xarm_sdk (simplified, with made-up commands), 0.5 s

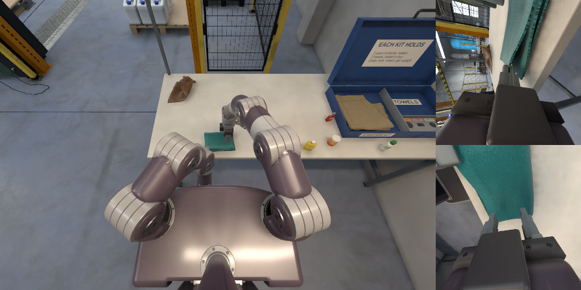R 525 -57 873, -1 0 -100, 100 -1 -1, 51. L 455 62 847, 94 -1 -34, -34 0 -94, 3. Base. Head 0 62. Camera 8 0 1746, 47 0 -88, 0 -100 0
right.set_servo_cartesian([525.1, -57.1, 873.4, -179.6, 0.1, 89.6])
right.set_gripper_position(458)
left.set_servo_cartesian([454.7, 62.1, 846.5, -109.7, -0.4, -90.4])
left.set_gripper_position(24)
base.move(0.0, 0.0, 0.0)
head.move(-0.1, 62.1)

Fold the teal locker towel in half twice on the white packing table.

right.set_servo_cartesian([523.2, -65.6, 874.3, -179.4, 0.1, 89.7])
right.set_gripper_position(485)
left.set_servo_cartesian([451.5, 61.6, 837.4, -109.7, -0.4, -90.4])
left.set_gripper_position(15)
base.move(0.1, 0.0, 0.0)
